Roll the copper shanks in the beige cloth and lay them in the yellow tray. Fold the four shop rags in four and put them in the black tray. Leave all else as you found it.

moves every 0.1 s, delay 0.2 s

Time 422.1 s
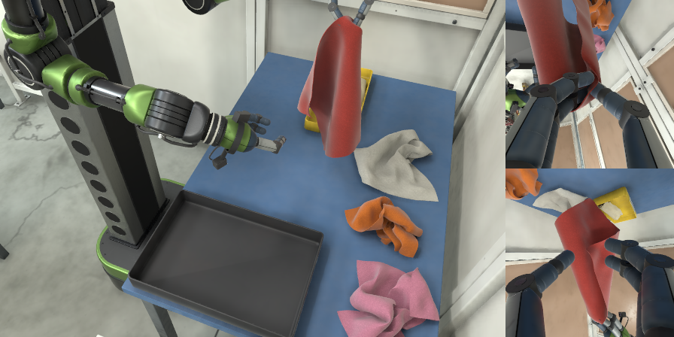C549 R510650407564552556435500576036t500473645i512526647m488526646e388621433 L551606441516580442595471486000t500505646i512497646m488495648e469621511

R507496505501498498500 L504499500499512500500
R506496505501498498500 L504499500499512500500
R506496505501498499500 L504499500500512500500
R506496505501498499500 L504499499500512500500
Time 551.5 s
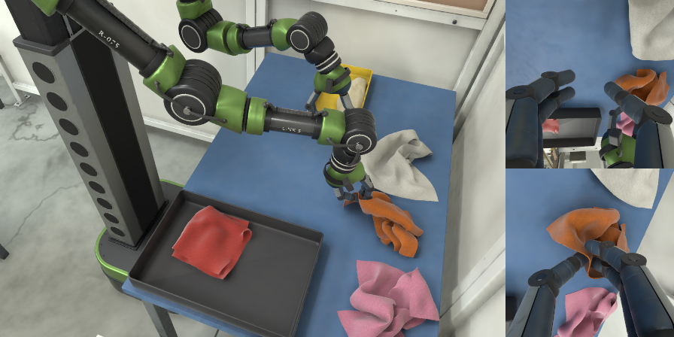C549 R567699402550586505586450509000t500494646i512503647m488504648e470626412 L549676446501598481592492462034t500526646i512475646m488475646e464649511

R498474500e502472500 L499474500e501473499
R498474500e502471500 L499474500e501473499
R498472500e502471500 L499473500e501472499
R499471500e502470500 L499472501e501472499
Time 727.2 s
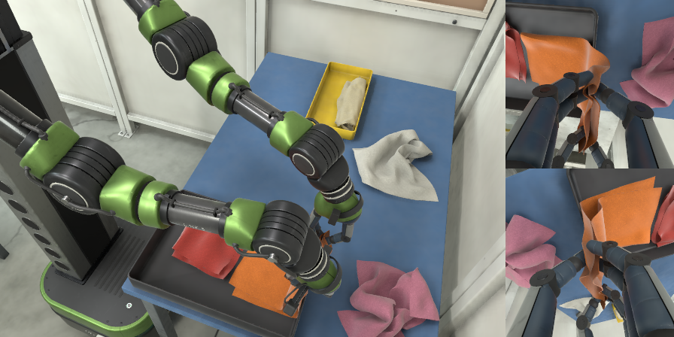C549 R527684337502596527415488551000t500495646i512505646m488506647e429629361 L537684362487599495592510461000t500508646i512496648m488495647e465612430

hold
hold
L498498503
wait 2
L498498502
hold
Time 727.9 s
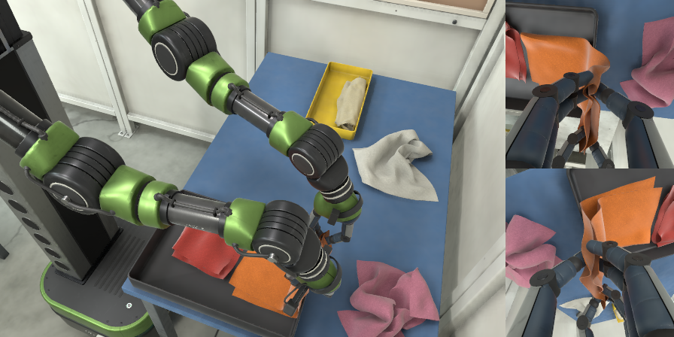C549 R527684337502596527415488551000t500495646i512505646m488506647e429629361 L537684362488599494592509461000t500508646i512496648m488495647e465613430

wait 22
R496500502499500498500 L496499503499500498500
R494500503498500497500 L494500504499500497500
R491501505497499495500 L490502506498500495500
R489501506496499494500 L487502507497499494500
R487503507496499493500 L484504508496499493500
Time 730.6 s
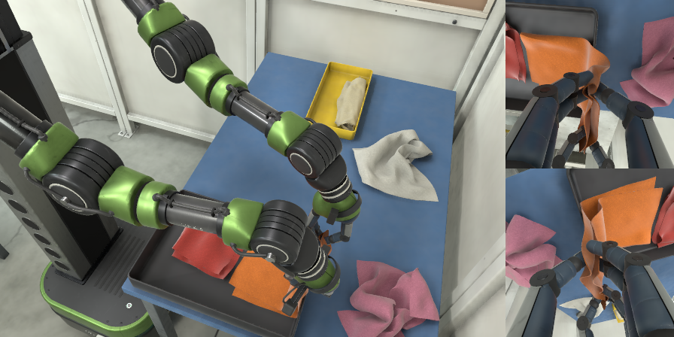C549 R526684337504596526415490551000t500495646i512505646m488506647e427631361 L536684362489599494592508461000t500508646i512496648m488495647e463616431

R486503508496499492500 L483504508496499492500
R486504508496499492500 L483505508497500492500
R485505509496499493500 L482506509497500492500
R484505509496499493500 L482506509497500492500
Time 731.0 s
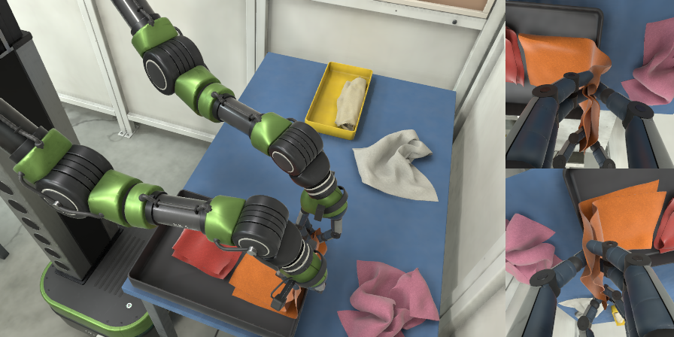C549 R523685339511597522414498551000t500495646i512505646m488506647e420638364 L532685364496599490593500462000t500508646i512496648m488495647e456628437

R483506509496499493500 L481507509497500492500
R481507509496499492500 L480508509497500493500
R481508509496498492500 L480509510497500493500
R480510509496498492500 L480510510497500493500
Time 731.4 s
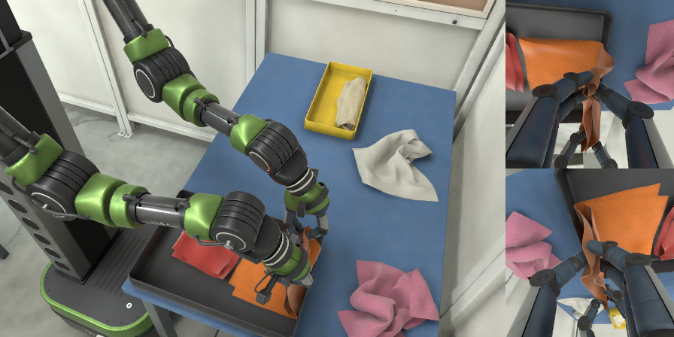C549 R518687341518597517413507549000t500495646i512505646m488506647e411645368 L527688366505599487592490462000t500508645i512496648m488495647e447638443

R480510510496498492500 L480510510496500492500
R480512510496499493500 L480512510497500492500
R481512510496499493500 L481513510497500492500
R481513509496499493500 L482513509497500493500
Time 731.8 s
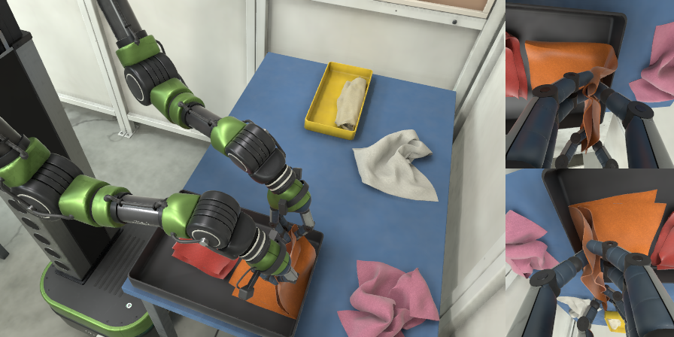C549 R513690344527595513414518547000t500496646i512505646m488506647e401651372 L521691369513598483591481463000t500508645i512496648m488495647e439645449

R482514508496498493500 L482514509497500493500
R482515508496498493500 L482515508497500493500
R483516508496498493500 L483515508497500493500
R483516508497499492500 L483516508497500493500
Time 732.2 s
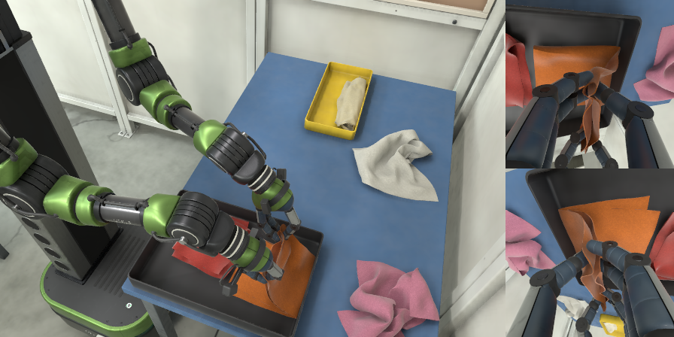C549 R507695347534594510415526545000t500496646i512505646m488506647e390655375 L515695372522596480589472464000t500508645i512496648m488495647e431651455

R484517508497499492500 L484516508497501493500
R484517508497499493500 L484517508497501493500
R485518508496498493500 L485518508497500493500
R486518507496498493500 L485518507497500493500
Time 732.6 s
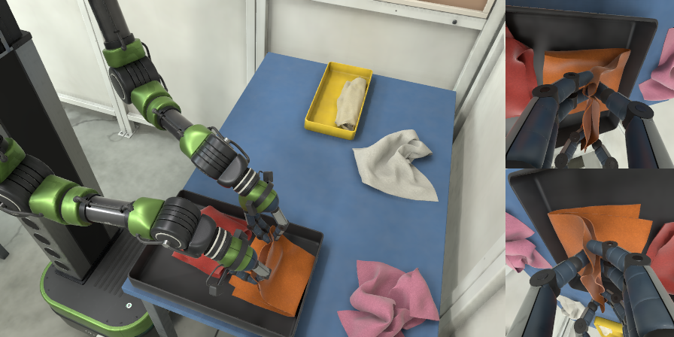C549 R502700349541591506416535542000t500496645i512505646m488506647e381658379 L510700374529593477586464465000t500508645i512496648m488495647e425654461

R486519507496499493500 L486518506497500493500
R487519507496500492500 L486519506497500493500
R488520507497500492500 L488519506497500493500
R490518506497500493500 L489517505498500494500
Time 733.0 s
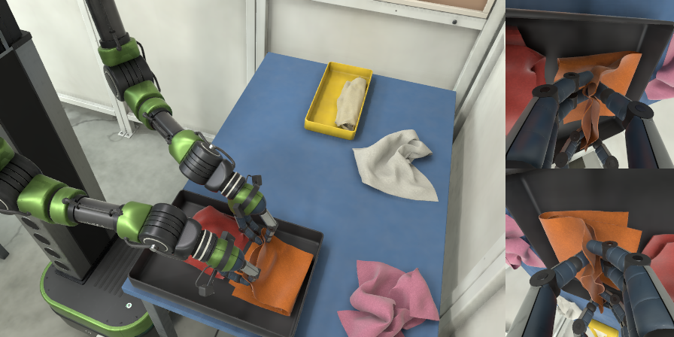C549 R497706351548588503419543539000t500496645i512505646m488506647e373659381 L506706376536589474583456466000t500508645i512496648m488495647e420657466

R493514505498500495500 L492513504498500495500
R495508504498500497500 L495508503
L497503502499500498500
R499501501
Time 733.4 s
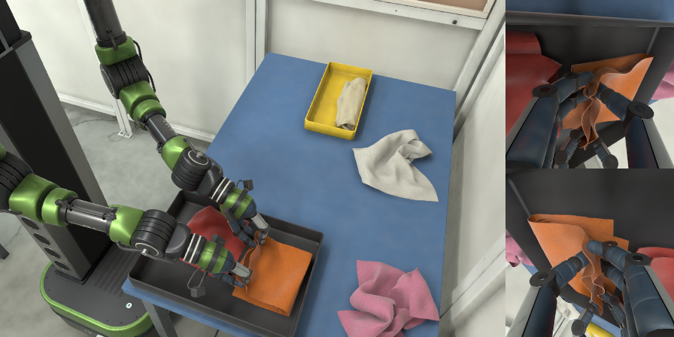C549 R494712353555584500422551538000t500496645i512505646m488506647e368660383 L503712378542586471580450467000t500508645i512496648m488495647e416658470

L499500501
hold
hold
hold
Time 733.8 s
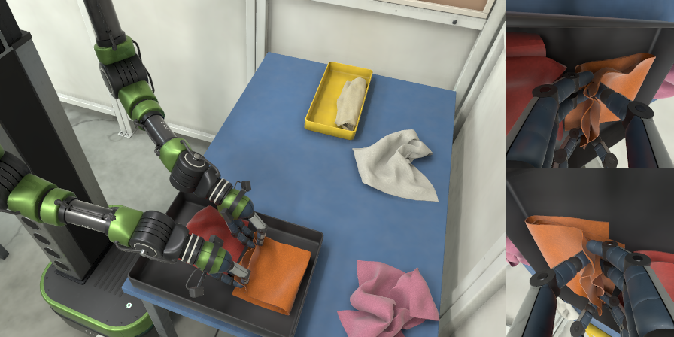C549 R494713353556583500423552537000t500496645i512505646m488506647e367660383 L502713378544585470579448468000t500508645i512496648m488495647e416658470

hold
hold
hold
hold
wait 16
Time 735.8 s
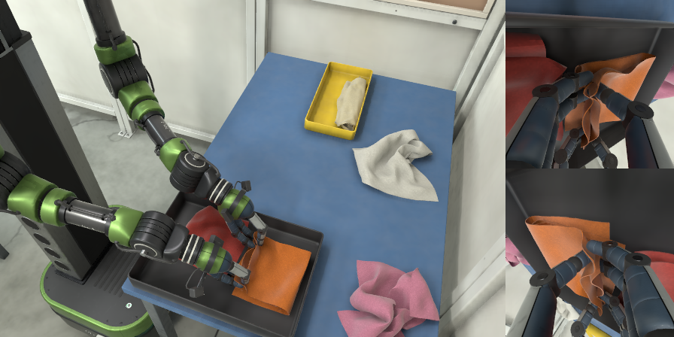C549 R494713353556583500423552537000t500496645i512505646m488506647e367660383 L502713378544585471579448468000t500508645i512496648m488495647e416658470

R499499501t500522487
R499498501t500514491i500490495m500489494 L499499501t500484491i500512492m500512493
Rt500496498i500505499m500504498 L499498501t500501498i500496498m500496498
R499498501t500484500i500516500m500512499 Lt500515500i500485499m500484499
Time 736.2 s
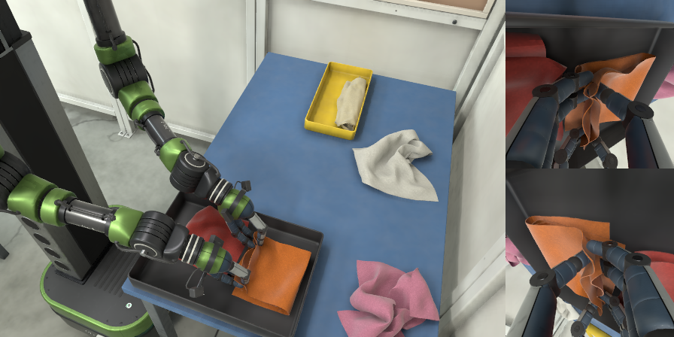C549 R494713353556583500423552537000t500496645i512505646m488506647e367660383 L502713378544585471579448468000t500508645i512496648m488495647e416658470

R499498501t500484501i500518501m500517501 L499498501t500518501i500482500m500482500
R499497501t500483501i500515501m500515501 L499498501t500516501i500482500
Rt500491501i500507501m500508501 L499498501t500506500i500488500m500493500
R498498501t500496500 L499498501t500501500i500492500m500498500
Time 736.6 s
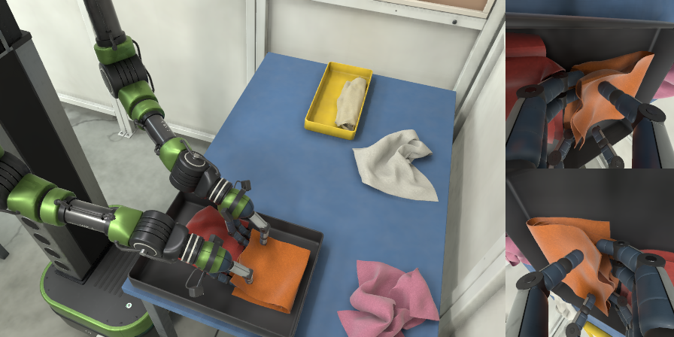C549 R494713353556583500423552537020t500482645i512519646m488519646e367660383 L502712378544585471579448468023t500521645i512482646m488480646e416658471

R498498501 L499498501
L499498501
L499498500i500499500
Li500500501
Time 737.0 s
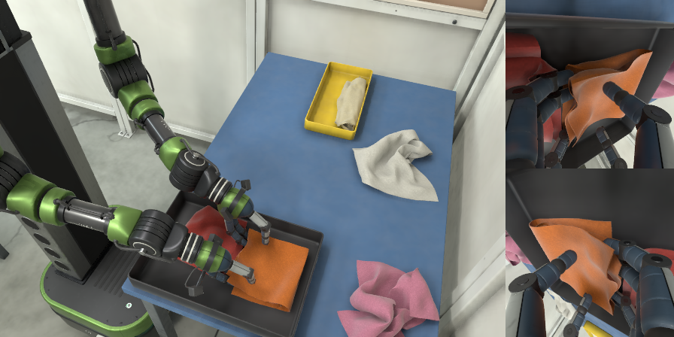C549 R494712354556583500423552537031t500476645i512523647m488524647e367660383 L502712378543585470579448468033t500525645i512473646m488476647e416658471

Li500501500
L499499501i500503500
Li500503500
Li500503500
hold
hold
L500500500
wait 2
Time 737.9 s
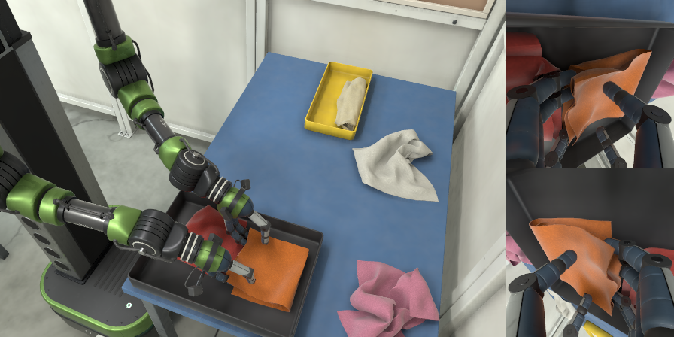C549 R493712354556583500423552537031t500476645i512523647m488524647e367660383 L502712378544585471579448468031t500525645i512477646m488476647e415658471

L500499500
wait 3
R496497502 L496498502
R493496503501499501500 L494495503501500501500
R488494505501499502500 L489492505501500502500
R485492505502499503500 L487489505501500503500
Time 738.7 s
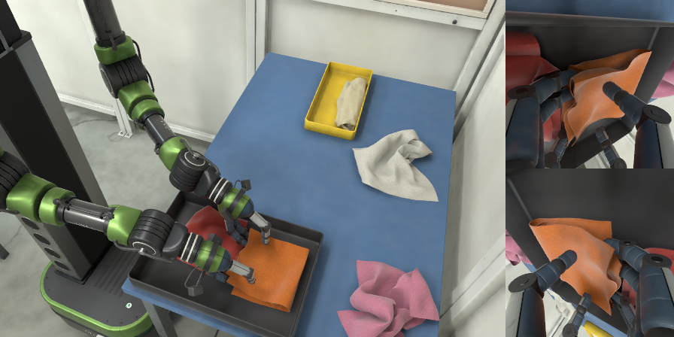C549 R493712354556583500423552537031t500476645i512523647m488524647e366660383 L502712378544585471579448468031t500525645i512477646m488476647e416658471

R483489505 L486487506501500503500
R484487504501500503500 L487485506
R485485504500501503500 L488484507501500502500
R488483503500502503500 L489483507501500502500
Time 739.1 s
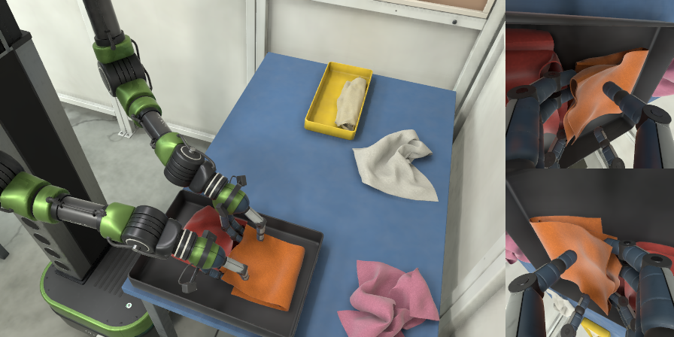C549 R489710355554584502421549537031t500476645i512523647m488524647e363660384 L498709380541587472581451467031t500525645i512477646m488476647e414659473

R489481503499502503500 L491482506501500502500
R490480502499502503500 L492482506501500502500
R491479501499502503500 L493481506501500502500
R492479500499502503500 L494480506501500502500
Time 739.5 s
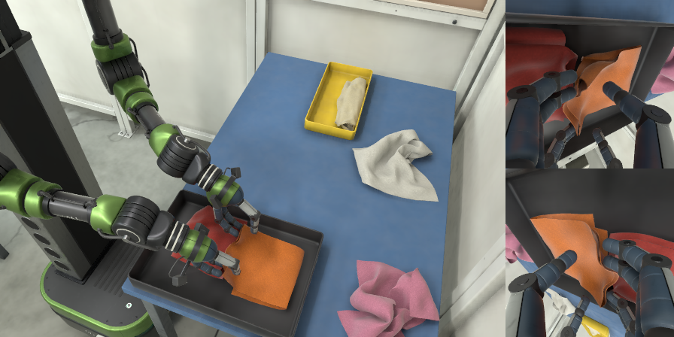C549 R485705356551586501420547538031t500476645i512524647m488524647e359660385 L495704382539588472582453467031t500525645i512477646m488476647e412659476

R494479499499502503500 L496480506501500502500
R495479498499501503500 L497480506501500502500
R495478497499501503500 L498479506501500502500
R495478497499501503500 L498479507501500502500
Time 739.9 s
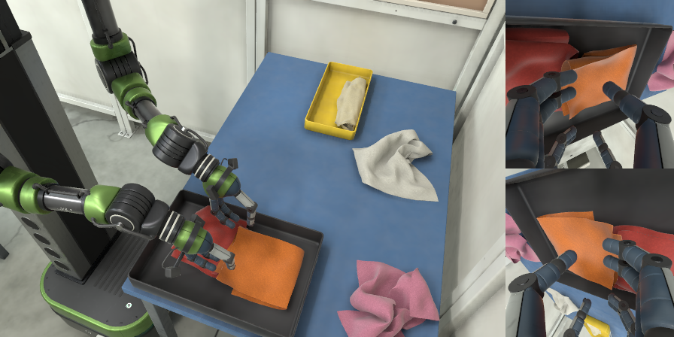C549 R482698356548588499420544540031t500476645i512524647m488524647e358660385 L493698384537589474583455466031t500525645i512477646m488476647e411659477

R495478497498501503500 L498479507501500502500
R496478497498501503500 L498480506501500502500
R496481498 L498483505
R497485499499501502500 L498486504500500502500
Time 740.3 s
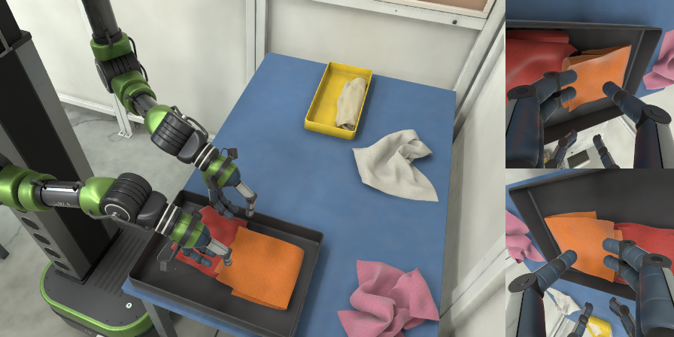C549 R481691355545589497419542540031t500476645i512524647m488524647e358660385 L492691385535590474584457466031t500525645i512477646m488476647e411659477

R498491499
R499495500
L499498501
hold
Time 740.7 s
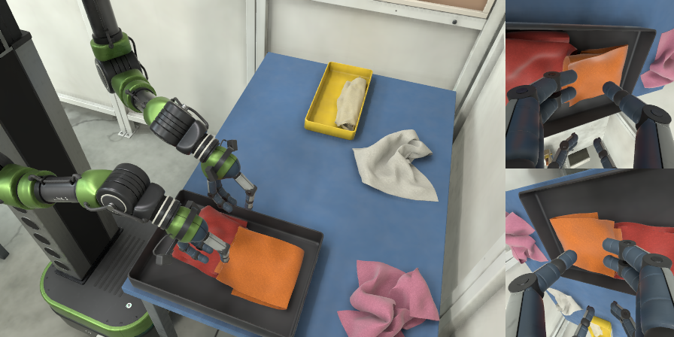C549 R480686354543590496418541540031t500476645i512524647m488524647e360660385 L492686387533591475585459465031t500525645i512477646m488476647e411659477

hold
R502502501 L502502499
R505506500501500501500 L504505496500501501500
R510512500502500501500 L508509493
R513516500503500501500 L511513490499501502500
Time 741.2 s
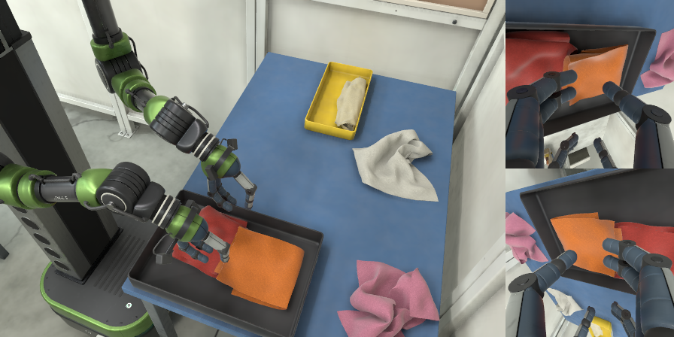C549 R480686354542590495418541540031t500476645i512524647m488524647e360660385 L492686387533591475585460465031t500525645i512477646m488476647e411659477

R515519500503500501500 L513515489499501503500
R516519500503499501500 L513516488498501503500
R516520500503499501500 L513516488498501503500
R517520500503500501500 L513516488498501503500
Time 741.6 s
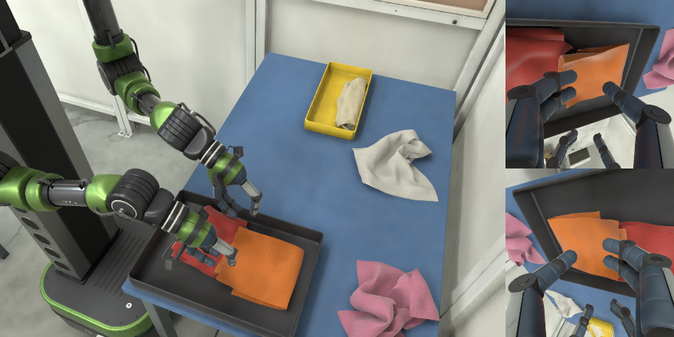C549 R484691354541591498417538541031t500476645i512524647m488524647e364660384 L495690384531592474585461465031t500525645i512477646m488476647e414659474

R516520501503500501500 L513516488499501503500
R516520501503500501500 L513517489499501503500
R514521500 L511518490
R512522499 L510519492
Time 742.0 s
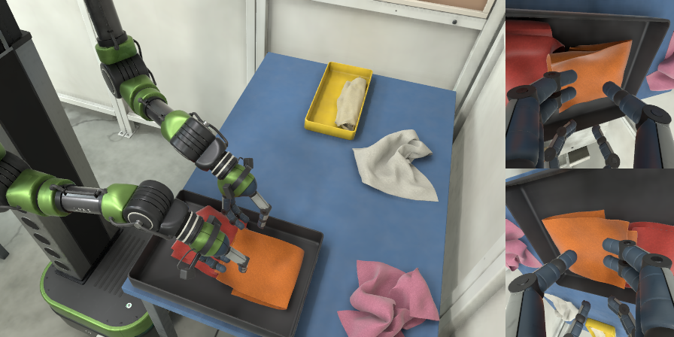C549 R490698354540592501417536542031t500476645i512524647m488524647e369660382 L500696380527592472586464464031t500525645i512477646m488476647e417658470

R509523499 L508520494
R506524499 L507521496
R505521499 L505519498
R503516500 L504515499
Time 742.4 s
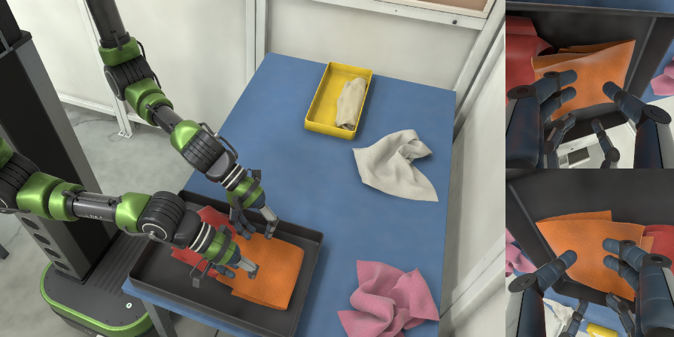C549 R494705353539592503416534543031t500476645i512524647m488524647e374659381 L503702376525593472587465464031t500525645i512477646m488476647e421657467

R502510500500500500500 L502509500
L500504500
hold
hold
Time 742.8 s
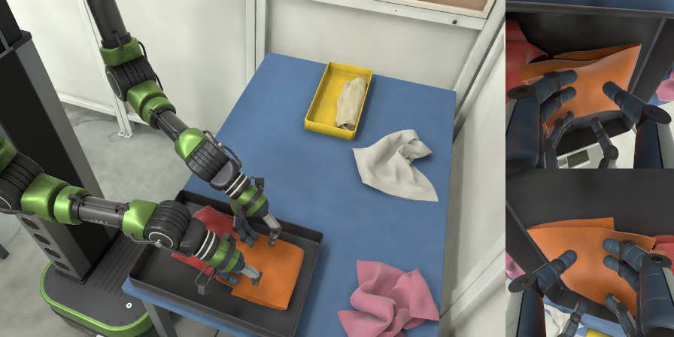C549 R496711353539592503416534543031t500476645i512524647m488524647e375659381 L505708375525592472587465464031t500525645i512477646m488476647e422656465

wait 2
R500499500 L500500500
R502499500 L502500500
R503499499 L504500499499500501500
R505500498 L505501499
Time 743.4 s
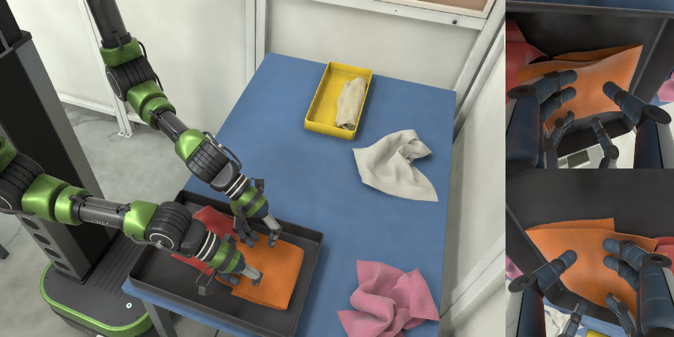C549 R496712353539592503416534543031t500476645i512524647m488524647e376659381 L505708375525592472587465464031t500525645i512477646m488476647e422656465

R505500498 L505501498
R506500498 L505501498
R505500498 L505501497500501500500
R505500498 L505501498
